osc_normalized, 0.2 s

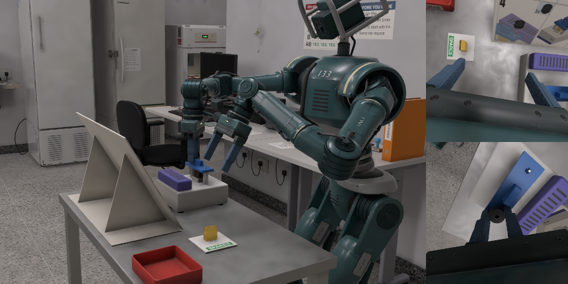R 512 -17 131, 0 0 -100, 46 89 0, 26. L 497 204 175, 47 6 -88, 14 -99 1, 110. Base. Camera 820 1393 503, -25 -94 -22, -97 25 1

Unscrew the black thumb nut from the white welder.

[0.000, 0.000, 0.000, 0.002, 0.005, -0.280, 0.25, 0.000, 0.000, 0.000, 0.000, 0.000, 0.000, -1.00, 0.000, 0.000, 0.000]
